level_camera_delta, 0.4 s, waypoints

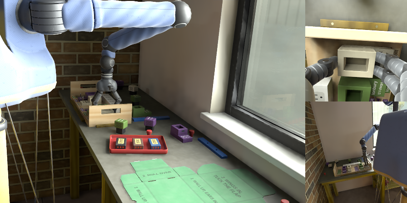R -218 590 1791, 0 100 -1, -92 0 -38, 66, tips 0 -44 176, 15 44 178, -15 44 178. Base. Camera 1518, 2 28 96, 100 -6 0

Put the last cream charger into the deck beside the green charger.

R501501500501500499501t500498500i500502500m500502500 B500500500
